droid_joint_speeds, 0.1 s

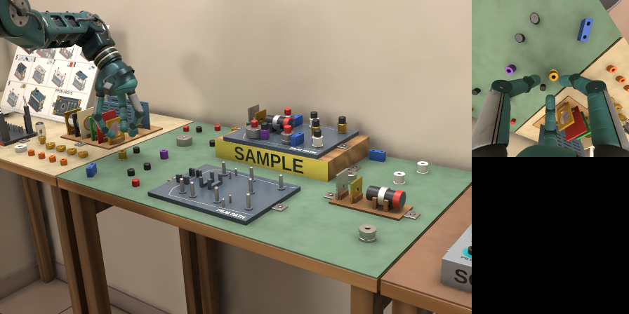R joints -13 32 50 -40 -89 -79, 541 37 74, 0 0 -100, -10 100 0, 37, tips 0 -28 152, 23 13 152, -23 13 152. Torso joints 811. Base. Camera -397 -944 480, 77 54 -35, 56 -83 -6

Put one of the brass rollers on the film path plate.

[-0.03, -0.19, 0.21, -0.05, 0.44, -0.52, 0.73, 0.000, 0.000, 0.000, 0.000, 0.000, 0.000, 0.000, 0.000, 0.000, 0.000, 0.000, 0.000, 0.00]
